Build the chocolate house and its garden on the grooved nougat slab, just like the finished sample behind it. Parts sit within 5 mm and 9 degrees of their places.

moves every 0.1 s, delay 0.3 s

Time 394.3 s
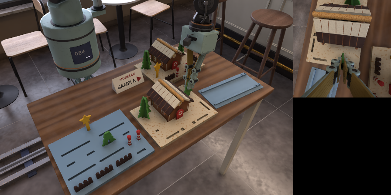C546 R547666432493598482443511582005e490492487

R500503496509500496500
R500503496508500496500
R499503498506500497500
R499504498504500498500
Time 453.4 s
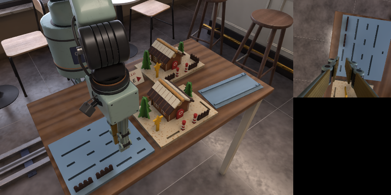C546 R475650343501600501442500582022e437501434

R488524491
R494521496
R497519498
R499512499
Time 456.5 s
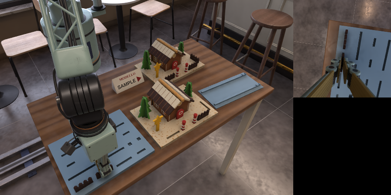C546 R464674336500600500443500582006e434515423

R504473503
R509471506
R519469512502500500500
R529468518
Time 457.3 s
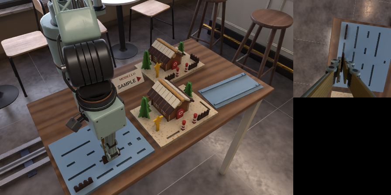C546 R475653343500600501443499582006e438503433

R544485528505500499500
R545487528505500499500
R545492528504501499500
R545497528504501499500
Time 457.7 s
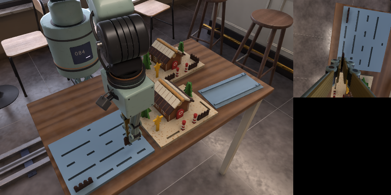C546 R493646354500600506443495582006e447500439

R544505528504500499500
R543514526504500498500
R536526522504500498500
R528534518504501498500
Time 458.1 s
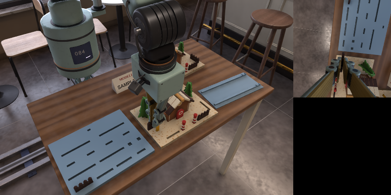C546 R511644365500599510443491582006e457502444

R518540512
R511541507
R505535502
R501527500500500499500
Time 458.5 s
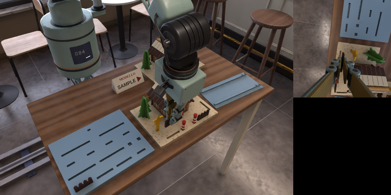C546 R523656373500599515444488582006e466510442

R500517500
R500513500
R500507500
R500504500
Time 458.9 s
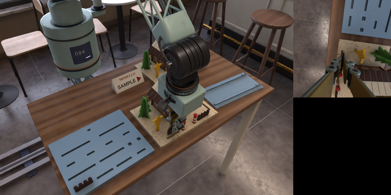C546 R525668374501599516444488582006e469516439

hold
hold
hold
hold
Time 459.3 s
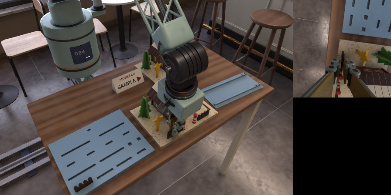C546 R525670374502599516444488582006e469517439

R499502500
R499504500
R499505499
R500503498
hold
R498501499500500499500
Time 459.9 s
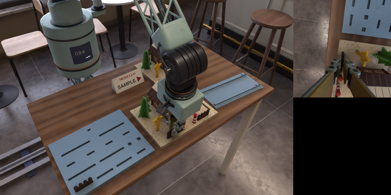C546 R525671374502599516444488582006e469518438

R498502500497500500500
R499503502494500500500
R500504503491500501500
R500504503490500501500
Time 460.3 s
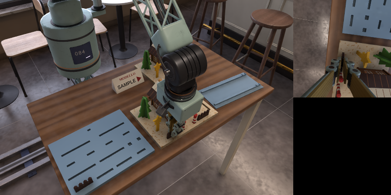C546 R524672373503599515444489582006e469517438

R500503503491500501500
R500504502495500502500
R500502501498500501500
hold
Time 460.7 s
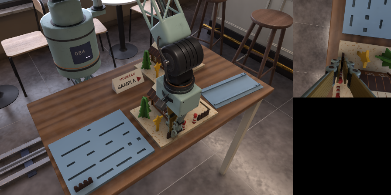C546 R524674374502600502444499583006e470511444

hold
R500500500500500500516
hold
hold
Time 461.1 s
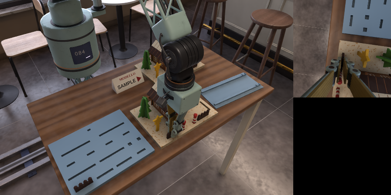C546 R524674375501600500444500583006e471511445

hold
hold
hold
R500497500
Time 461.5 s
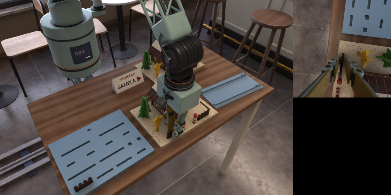C546 R524674375501600500444500583022e471511445

R500492500
R500484500
R500476500
R500467500
R499460499
